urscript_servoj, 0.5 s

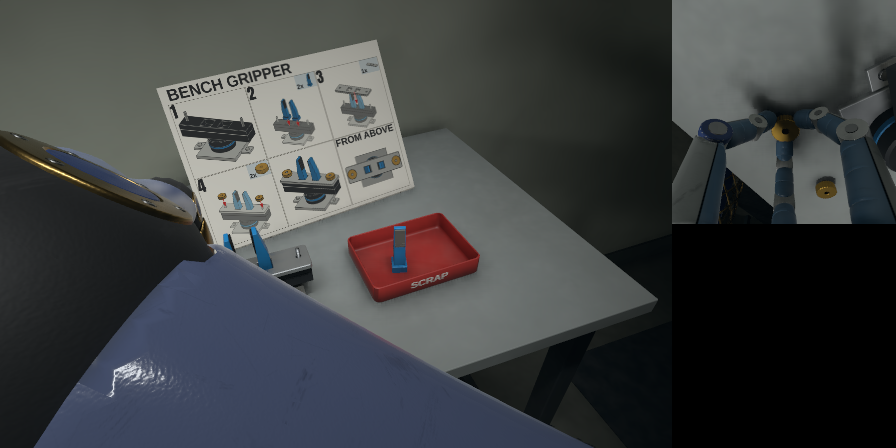R joints -40 57 -49 89 49 57 60, 577 76 15, 0 -1 -100, 11 -99 1, 21, tips 0 -17 146, 17 10 146, -17 10 146. Torso joints 515. Camera 214 144 492, 62 -48 -62, -66 -75 -8
servoj([-0.6989, 0.9924, -0.8615, 1.5553, 0.8468, 0.9979, 1.0470])
rq_move(217)
set_thumb([0.000, -0.017, 0.146])
set_index([0.017, 0.010, 0.146])
set_middle([-0.017, 0.010, 0.146])
set_torso([0.515])

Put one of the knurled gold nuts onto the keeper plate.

servoj([-0.7168, 0.9338, -0.8987, 1.5419, 0.7959, 1.0600, 1.0776])
rq_move(243)
set_thumb([0.000, -0.003, 0.140])
set_index([0.000, 0.000, 0.137])
set_middle([0.000, 0.000, 0.137])
